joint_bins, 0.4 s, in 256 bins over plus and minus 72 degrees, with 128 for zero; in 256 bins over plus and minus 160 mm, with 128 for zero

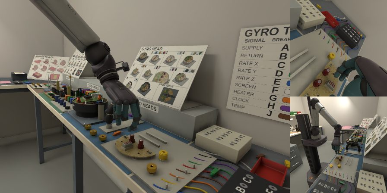R joints 29 25 14 109 -60 47 109, 473 -231 888, 0 0 -100, 13 -99 0, 37, tips 15 20 124, 24 73 125, 7 73 125, -10 40 66, -21 39 60. Torso joints 603. Base. Camera 165 -587 1081, 72 66 -21, 68 -73 7

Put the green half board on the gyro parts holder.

132 107 144 135 147 111 75 101 128 128 128 128 128 128 128 128 128 128 128 128 128 128 128 128 128 128 128
